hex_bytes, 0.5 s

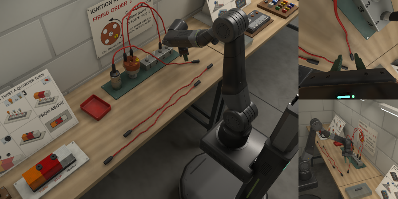R 175 1037 1180, 25 95 19, -5 -19 98, 38. Base. Camera 1118, -2 77 64, 100 3 0

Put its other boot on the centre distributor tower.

62F8CA9A192C63B4EFA6F800800800
